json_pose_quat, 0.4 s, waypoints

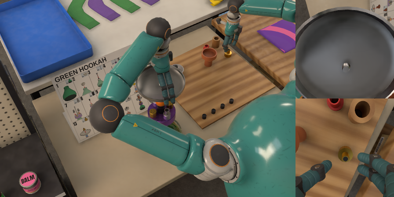R 571 -411 75, 0 0 -100, 26 -96 0, 44, tips 0 -31 145, 12 30 147, -12 30 147. L 413 147 337, 0 0 -100, 93 -36 0, 126, tips 0 95 132, 12 -90 135, -12 -89 136. Base. Camera -228 661 1231, 53 -37 -76, -63 -78 -5
{"right": {"position": [0.571, -0.411, 0.075], "rotation": [0.002, 0.991, 0.133, 0.001], "gripper": 0.044, "thumb": [0.000, -0.031, 0.145], "index": [0.012, 0.030, 0.147], "middle": [-0.012, 0.030, 0.147]}, "left": {"position": [0.413, 0.147, 0.337], "rotation": [0.001, 0.824, 0.567, -0.001], "gripper": 0.126, "thumb": [0.000, 0.095, 0.132], "index": [0.012, -0.090, 0.135], "middle": [-0.012, -0.089, 0.136]}, "base": [0.000, 0.000, 0.000]}

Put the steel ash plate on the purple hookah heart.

{"right": {"gripper": 0.043, "thumb": [0.000, -0.031, 0.146]}, "left": {"position": [0.413, 0.147, 0.335], "thumb": [0.000, 0.085, 0.137], "index": [0.012, -0.086, 0.137], "middle": [-0.012, -0.080, 0.141]}}
